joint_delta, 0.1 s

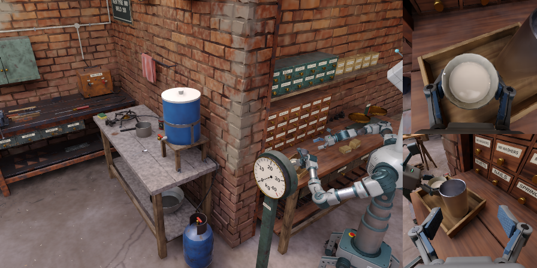R joints 82 79 -88 127 42 -19 -138, 529 -231 159, 75 55 -37, 59 -81 -1, 96. L joints 57 21 -57 100 34 -66 -152, 609 -20 59, 61 -43 -67, -58 -81 0, 71. Torso joints 282. Base. Camera 100 1854 1313, 52 -71 -48, -81 -59 -1

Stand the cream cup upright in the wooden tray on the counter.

R499500501500498500501501 L496500497498496505501494 B500500500
